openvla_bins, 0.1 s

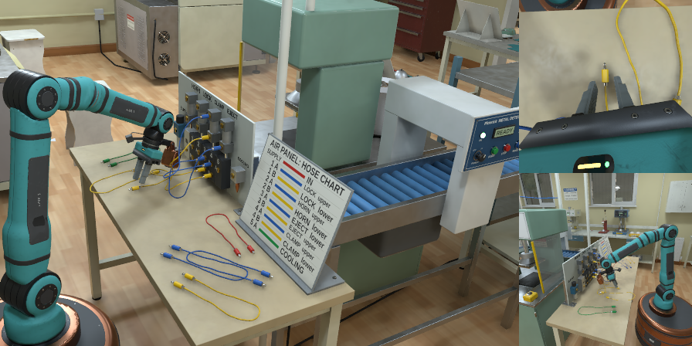R -433 19 2055, -34 93 15, -69 -35 64, 31. Camera 984, 5 -90 -44

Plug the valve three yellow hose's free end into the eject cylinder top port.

126 133 129 128 129 129 72
